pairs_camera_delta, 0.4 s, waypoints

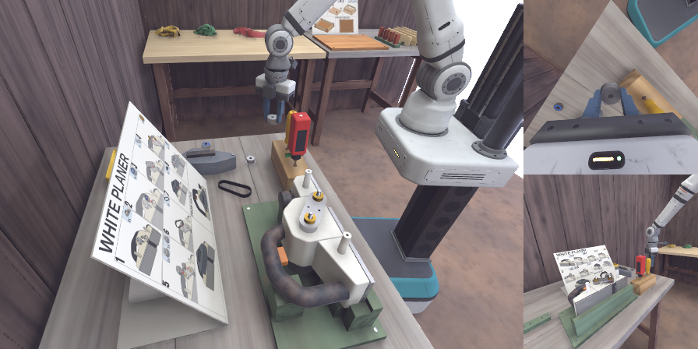R 35 -182 890, -5 78 63, 86 35 -38, 34. Base. Camera 537, 4 -78 -63

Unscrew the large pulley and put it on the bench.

position x=+15 y=+47 z=+80 rotation rx=-1.2 ry=+23.6 rz=+18.7 grip=-10 | base forward=+0 left=+0 turn_left=+0.0
